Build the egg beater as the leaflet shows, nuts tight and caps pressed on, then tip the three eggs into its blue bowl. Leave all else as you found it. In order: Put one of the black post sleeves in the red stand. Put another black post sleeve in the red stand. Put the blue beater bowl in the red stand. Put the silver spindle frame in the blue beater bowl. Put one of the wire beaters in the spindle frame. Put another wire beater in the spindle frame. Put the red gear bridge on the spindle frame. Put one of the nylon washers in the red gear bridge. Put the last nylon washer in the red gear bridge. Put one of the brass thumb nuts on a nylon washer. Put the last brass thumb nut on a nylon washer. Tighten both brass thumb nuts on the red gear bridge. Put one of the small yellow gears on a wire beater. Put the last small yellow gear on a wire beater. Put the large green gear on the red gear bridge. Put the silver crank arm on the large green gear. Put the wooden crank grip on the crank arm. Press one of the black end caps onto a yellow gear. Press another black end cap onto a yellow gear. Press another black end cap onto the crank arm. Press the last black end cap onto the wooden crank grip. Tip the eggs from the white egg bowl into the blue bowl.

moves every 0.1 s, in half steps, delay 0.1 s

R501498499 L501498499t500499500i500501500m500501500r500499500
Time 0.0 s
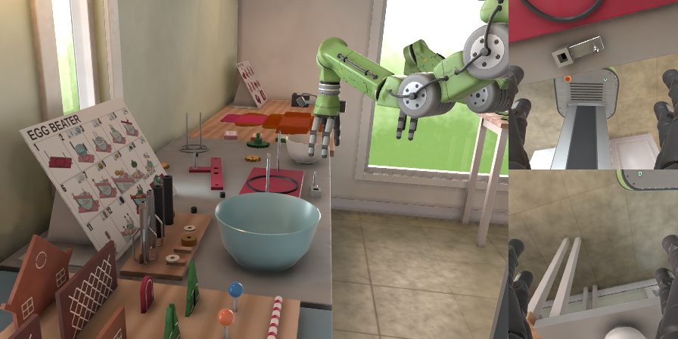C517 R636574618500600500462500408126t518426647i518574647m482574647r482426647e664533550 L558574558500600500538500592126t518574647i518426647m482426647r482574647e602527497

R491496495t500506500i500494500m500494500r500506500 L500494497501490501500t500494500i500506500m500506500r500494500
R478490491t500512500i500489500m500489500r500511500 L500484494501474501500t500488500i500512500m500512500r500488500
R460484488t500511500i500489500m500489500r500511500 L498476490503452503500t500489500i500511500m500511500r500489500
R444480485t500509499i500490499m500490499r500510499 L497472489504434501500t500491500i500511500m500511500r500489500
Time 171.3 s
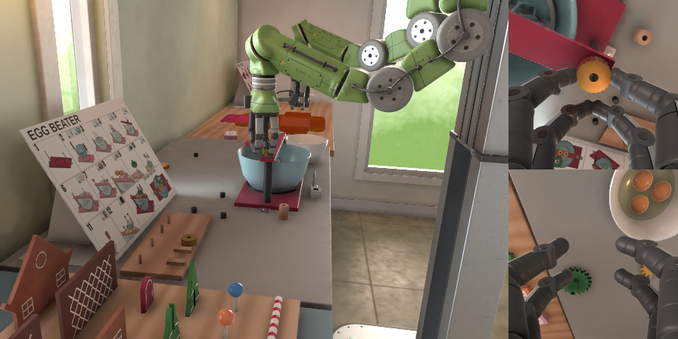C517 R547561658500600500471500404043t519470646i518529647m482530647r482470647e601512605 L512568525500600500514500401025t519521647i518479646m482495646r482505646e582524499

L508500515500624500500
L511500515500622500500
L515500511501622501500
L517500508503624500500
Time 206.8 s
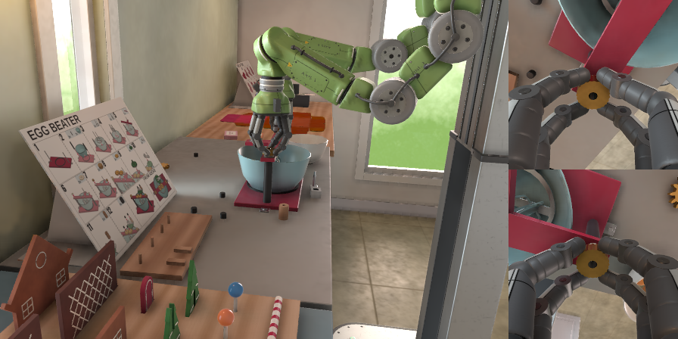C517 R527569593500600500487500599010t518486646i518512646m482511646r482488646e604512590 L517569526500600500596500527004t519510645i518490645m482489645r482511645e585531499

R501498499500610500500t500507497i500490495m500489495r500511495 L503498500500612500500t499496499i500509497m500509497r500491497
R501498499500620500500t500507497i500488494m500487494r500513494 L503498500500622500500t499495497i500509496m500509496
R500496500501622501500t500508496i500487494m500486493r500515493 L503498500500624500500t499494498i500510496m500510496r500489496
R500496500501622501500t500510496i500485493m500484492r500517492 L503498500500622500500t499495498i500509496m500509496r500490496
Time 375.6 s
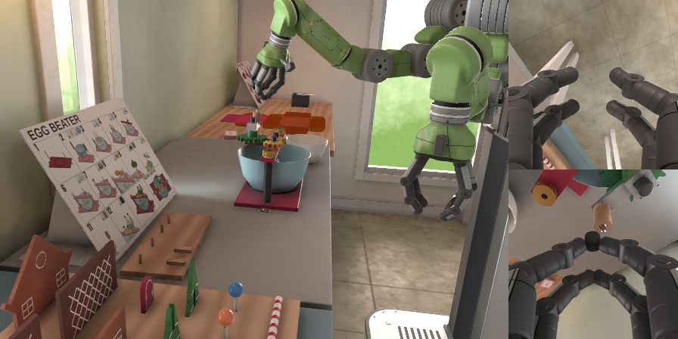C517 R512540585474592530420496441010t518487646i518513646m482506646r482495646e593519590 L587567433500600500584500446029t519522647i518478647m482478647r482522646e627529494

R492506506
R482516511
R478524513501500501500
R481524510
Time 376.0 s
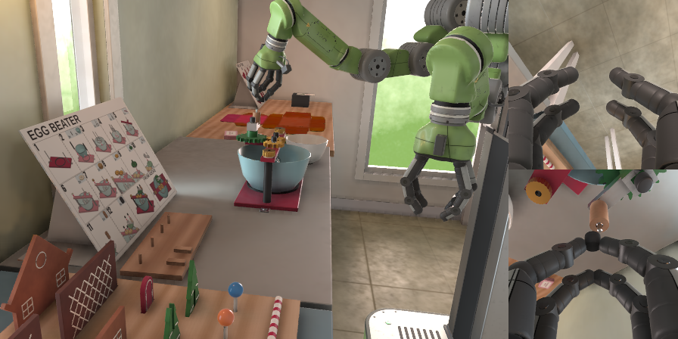C517 R509543586474592530420497441010t518487646i518513646m482506646r482495646e591519591 L587567433500600500584500446029t519522647i518478647m482478647r482522646e627529494

R489520506
R499514504
R504512501
R504510501
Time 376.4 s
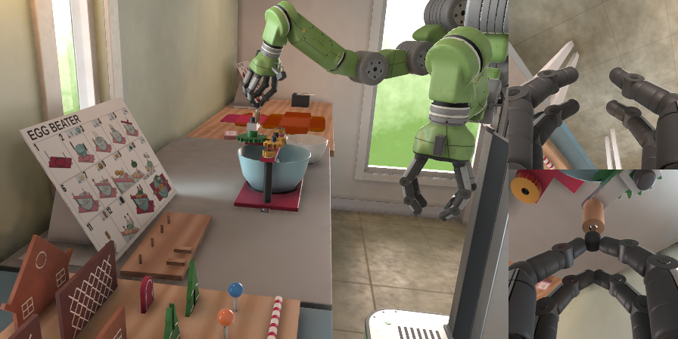C517 R507547587474591531420497441010t518487646i518513646m482506646r482495646e590521591 L587567433500600500584500446029t519522647i518478647m482478647r482522646e627529494

R504508501
R503506503
R501506501
hold
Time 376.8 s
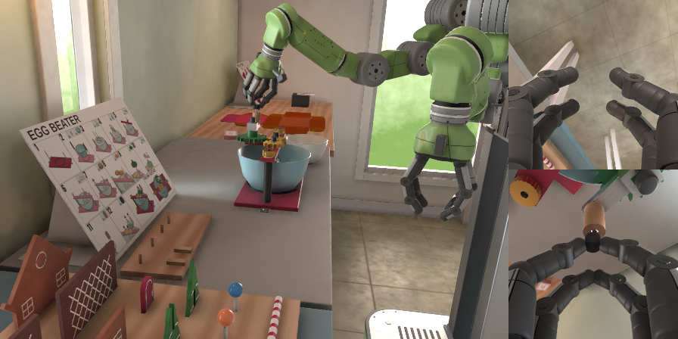C517 R507548587473591531420496441010t518487646i518513646m482506646r482495646e591522591 L587567433500600500584500446029t519522647i518478647m482478647r482522646e627529494

hold
hold
R506492503
R510480501
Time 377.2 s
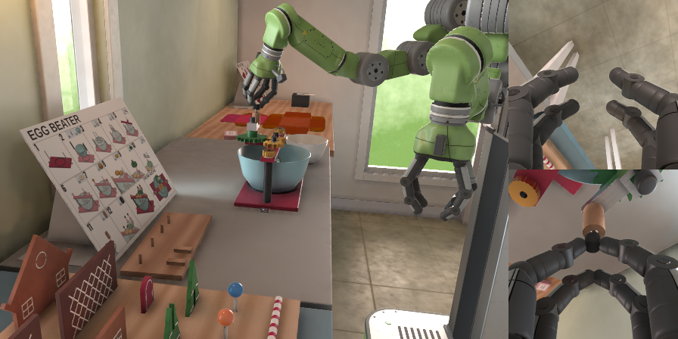C517 R507548587473591530420496441010t518487646i518513646m482506646r482495646e591522591 L587567433500600500584500446029t519522647i518478647m482478647r482522646e627529494

R515470498
R522468496
R525470496
R522476496
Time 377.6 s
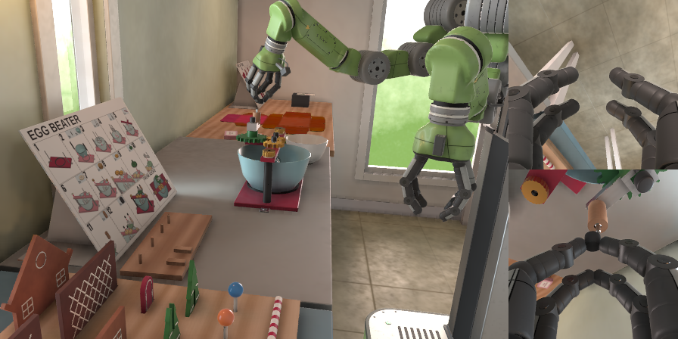C517 R510543586473591531420496441010t518487646i518513646m482506646r482495646e592520591 L587567433500600500584500446029t519522647i518478647m482478647r482522646e627529494

R514486496
R506496500
hold
hold
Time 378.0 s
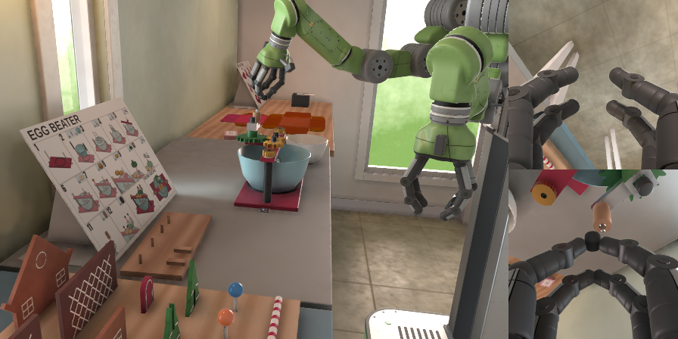C517 R512540585473591531420497440010t518487646i518513646m482506646r482495646e593519590 L587567433500600500584500446029t519522647i518478647m482478647r482522646e627529494

R492506506
R479514511
R475520513
R479522511
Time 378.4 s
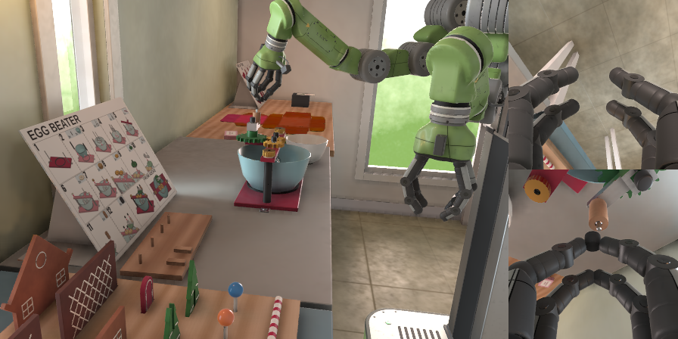C517 R509543587474591531420497441010t518487646i518513646m482506646r482495646e591519590 L587567433500600500584500446029t519522647i518478647m482478647r482522646e627529494

R489518506
R497512503
hold
hold
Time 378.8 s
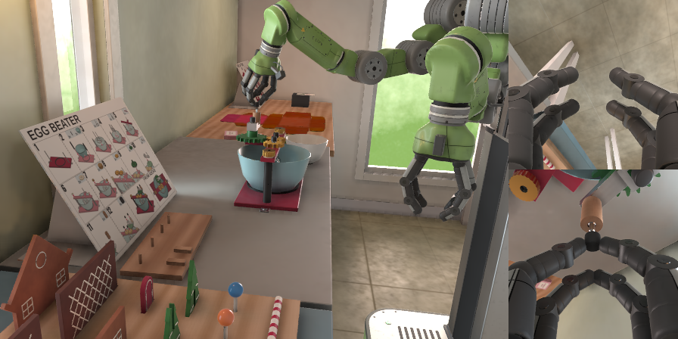C517 R506546587474591531420497441010t518487646i518513646m482506646r482495646e590520591 L587567433500600500584500446029t519522647i518478647m482478647r482522646e627529494

hold
hold
R503502503
R504506501
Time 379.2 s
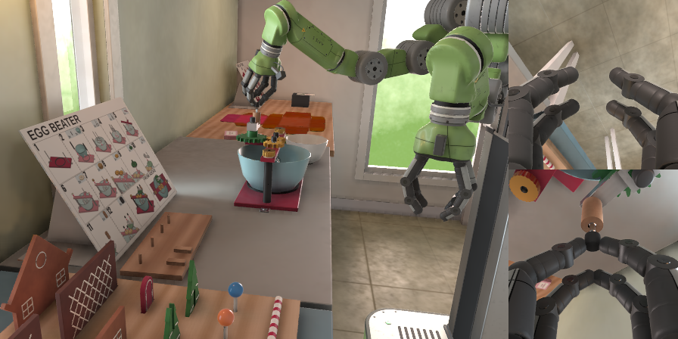C517 R506546587473591531420497441010t518487646i518513646m482506646r482495646e590521591 L587567433500600500584500446029t519522647i518478647m482478647r482522646e627529494

R504506501
R504506501
R504506501
R503506500
